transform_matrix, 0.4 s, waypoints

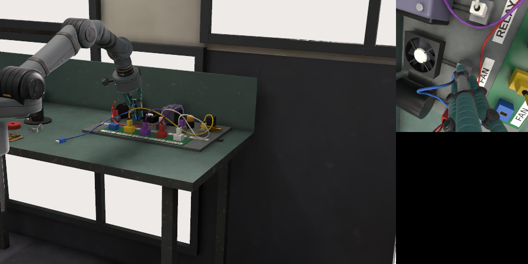R 767 -126 59, 40 1 -92, -49 -84 -23, 18. Base. Camera -859 -1100 555, 88 38 -29, 41 -91 3
matrix: 0.774 -0.490 0.402 0.767 -0.539 -0.842 0.012 -0.126 0.333 -0.225 -0.916 0.059; gripper: 0.018
base: 0.000 0.000 0.000

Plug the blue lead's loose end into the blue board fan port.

matrix: 0.773 -0.490 0.403 0.766 -0.540 -0.841 0.012 -0.127 0.333 -0.228 -0.915 0.061; gripper: 0.027
